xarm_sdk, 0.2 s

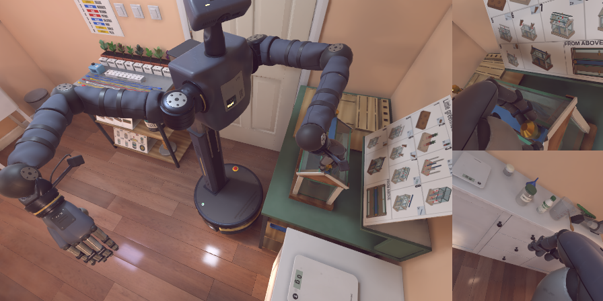R 160 -622 358, 0 0 -100, 100 0 0, 96, tips 15 -12 123, 21 106 124, 4 106 125, -13 107 122, -28 104 102. L 531 -13 283, 7 1 -100, -36 -93 -3, 27, tips 15 -26 125, 23 -67 126, 7 -68 125, -10 -40 66, -22 -39 60. Base. Camera 560 -512 913, -44 43 -79, 77 64 -8
right.set_servo_cartesian([160.1, -621.7, 357.8, -179.9, 0.0, 90.1])
right.set_gripper_position(850)
right.move_thumb(15.0, -12.1, 123.0)
right.move_index(21.1, 105.7, 124.2)
right.move_middle(4.0, 106.4, 125.3)
right.move_ring(-12.5, 106.7, 121.6)
right.move_little(-28.2, 104.4, 102.2)
left.set_servo_cartesian([530.9, -13.0, 283.0, -178.1, -3.6, -21.5])
left.set_gripper_position(237)
left.move_thumb(14.6, -26.0, 124.7)
left.move_index(23.4, -67.2, 125.6)
left.move_middle(6.6, -68.3, 125.4)
left.move_ring(-9.7, -39.9, 66.1)
left.move_little(-21.5, -39.3, 59.8)
base.move(0.0, 0.0, 0.0)

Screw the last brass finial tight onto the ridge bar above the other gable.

right.set_servo_cartesian([160.2, -620.4, 358.4, -179.9, 0.0, 90.1])
right.move_thumb(14.9, -12.0, 123.1)
right.move_index(21.1, 105.6, 124.3)
right.move_ring(-12.6, 106.7, 121.6)
left.set_servo_cartesian([531.0, -11.2, 282.9, -178.1, -3.6, -20.5])
left.set_gripper_position(152)
left.move_thumb(14.6, -32.0, 124.7)
left.move_index(23.4, -61.2, 125.6)
left.move_middle(6.6, -63.3, 125.4)
left.move_ring(-9.8, -39.9, 66.1)
left.move_little(-21.4, -39.3, 59.9)
